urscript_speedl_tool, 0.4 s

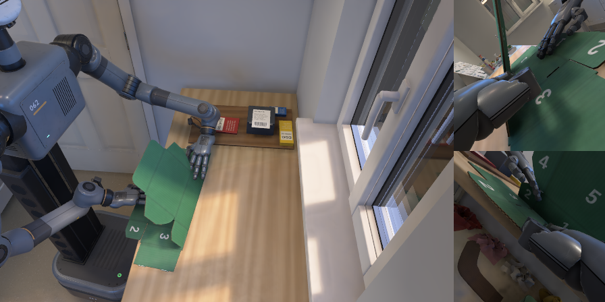R -329 1122 728, 35 93 5, 92 -36 14, 42, tips 62 91 68, 33 144 96, 6 154 100, -22 144 97. L -108 1081 894, -1 96 -28, 22 28 93, 43, tips 59 -90 68, 33 -142 96, 6 -157 96, -22 -144 97. Base. Camera 1896, 0 74 67, 100 0 0

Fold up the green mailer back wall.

speedl(in_tool([0.000, 0.000, 0.000, 0.00, 0.00, 0.00]), a=5) # right
rq_move(184) # right
set_thumb([0.003, 0.000, -0.002]) # right
set_index([-0.003, -0.005, 0.005]) # right
set_middle([0.000, 0.005, -0.007]) # right
set_ring([0.000, 0.003, -0.003]) # right
speedl(in_tool([0.000, -0.001, -0.001, 0.01, 0.01, 0.01]), a=5) # left
rq_move(153) # left
set_thumb([0.009, 0.000, 0.000]) # left
set_index([-0.001, 0.006, 0.008]) # left
set_middle([0.000, 0.006, 0.006]) # left
set_ring([0.000, 0.000, 0.000]) # left
set_base([0.000, 0.000, 0.000])
